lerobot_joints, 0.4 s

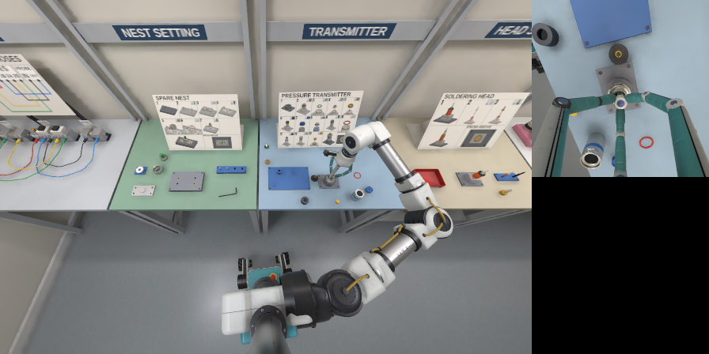R joints 89 70 -70 94 -92 103 -108, 519 -395 934, 0 0 -100, 65 -76 0, 17, tips 0 -14 199, 13 8 199, -12 7 200. Torso joints 272. Base. Camera 130 -17 1776, 44 -5 -90, -11 -99 -1
{"j1.pos": 88.8, "j2.pos": 70.4, "j3.pos": -70.3, "j4.pos": 93.8, "j5.pos": -92.1, "j6.pos": 103.1, "j7.pos": -107.6, "grip.pos": 10, "thumb_x.pos": 0.0, "thumb_y.pos": -14.4, "thumb_z.pos": 198.8, "index_x.pos": 13.3, "index_y.pos": 7.9, "index_z.pos": 199.4, "middle_x.pos": -12.4, "middle_y.pos": 7.3, "middle_z.pos": 199.7, "t1.pos": 272.0, "forward.pos": 0.0, "left.pos": 0.0, "turn_left.pos": 0.0}

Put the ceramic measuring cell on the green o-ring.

{"j1.pos": 88.4, "j2.pos": 70.3, "j3.pos": -70.5, "j4.pos": 94.9, "j5.pos": -92.7, "j6.pos": 102.4, "j7.pos": -106.7, "grip.pos": 1, "thumb_x.pos": 0.0, "thumb_y.pos": -4.1, "thumb_z.pos": 195.4, "index_x.pos": -0.8, "index_y.pos": 0.0, "index_z.pos": 194.4, "middle_x.pos": 2.6, "middle_y.pos": -1.6, "middle_z.pos": 193.7, "t1.pos": 272.0, "forward.pos": 0.0, "left.pos": 0.0, "turn_left.pos": 0.0}
